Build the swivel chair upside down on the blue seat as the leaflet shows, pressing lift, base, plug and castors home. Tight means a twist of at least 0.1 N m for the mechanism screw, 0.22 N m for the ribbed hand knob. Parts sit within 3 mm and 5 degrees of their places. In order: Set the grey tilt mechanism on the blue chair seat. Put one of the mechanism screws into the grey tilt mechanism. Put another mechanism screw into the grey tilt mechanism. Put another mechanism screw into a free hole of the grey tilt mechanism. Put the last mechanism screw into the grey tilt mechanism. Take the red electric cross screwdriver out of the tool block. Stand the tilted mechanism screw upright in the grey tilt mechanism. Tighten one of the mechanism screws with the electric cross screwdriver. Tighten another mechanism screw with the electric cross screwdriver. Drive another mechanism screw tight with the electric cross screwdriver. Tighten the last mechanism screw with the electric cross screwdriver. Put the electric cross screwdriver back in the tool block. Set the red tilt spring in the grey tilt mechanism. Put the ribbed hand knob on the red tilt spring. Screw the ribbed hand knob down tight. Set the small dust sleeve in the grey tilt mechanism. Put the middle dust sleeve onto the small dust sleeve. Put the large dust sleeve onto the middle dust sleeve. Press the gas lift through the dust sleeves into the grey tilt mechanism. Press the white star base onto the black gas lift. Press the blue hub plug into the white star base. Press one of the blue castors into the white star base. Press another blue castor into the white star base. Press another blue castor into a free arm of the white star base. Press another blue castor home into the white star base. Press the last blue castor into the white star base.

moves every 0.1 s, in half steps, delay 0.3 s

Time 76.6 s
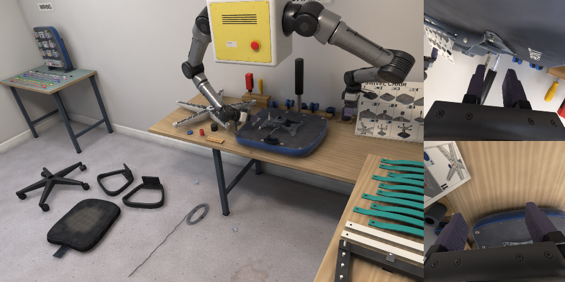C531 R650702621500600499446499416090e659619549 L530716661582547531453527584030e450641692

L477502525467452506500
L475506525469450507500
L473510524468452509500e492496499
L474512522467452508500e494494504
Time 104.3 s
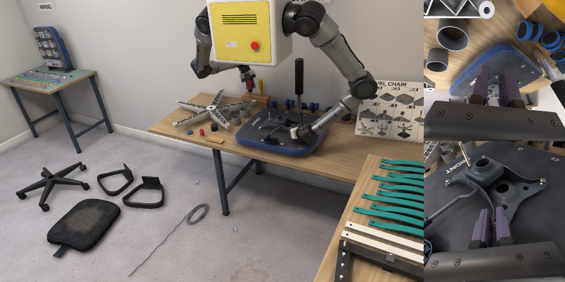C531 R577723629475535590596499527010e640645574 L537702735527592470596471499019e464643697

hold
R499498502501498503500
R497496503
R497500503
R497504501
hold
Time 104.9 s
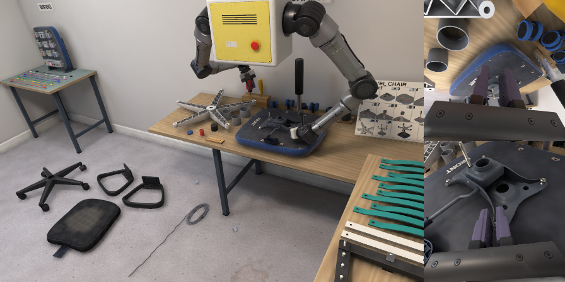C531 R576723629474534590596500528010e640645575 L537702736527592470596471499019e464643697

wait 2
R500502500
R500504500
R500506500
R500506500
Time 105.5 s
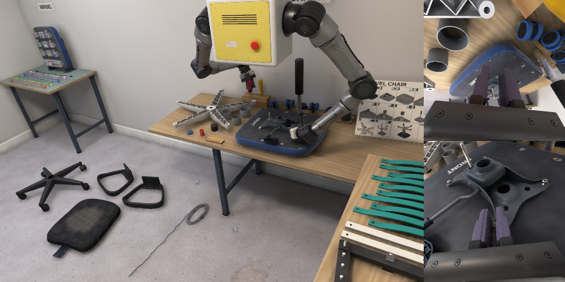C531 R576723629474534590596500528010e640645575 L537702736527592470596471499019e464643697

R500500500
hold
hold
hold
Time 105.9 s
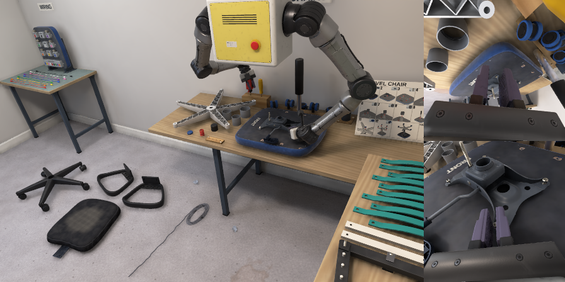C531 R576724629474534590596500528010e640646575 L537702736527592470596471499019e464643697

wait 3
R501496498498500499500
R501494498
R503494499
R504498500
